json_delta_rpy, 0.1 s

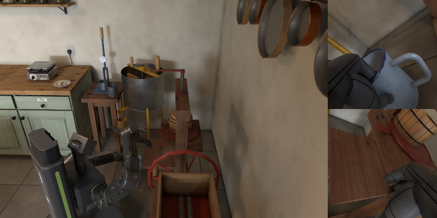R 392 -154 722, 0 0 -100, 100 0 0, 81, tips 13 -10 103, 18 89 104, 3 90 105, -11 90 102, -24 88 86. L 628 305 157, 30 -7 -95, -93 22 -30, 0, tips 14 -29 103, 18 -39 105, 5 -38 102, -10 -37 102, -23 -50 91. Camera -366 -1168 1730, 59 63 -50, 73 -68 0

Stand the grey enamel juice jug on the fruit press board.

{"left": {"position": {"x": -4.5, "y": -4.4, "z": 21.7}, "rotation": {"roll": 0.0, "pitch": 0.0, "yaw": -0.8}}}
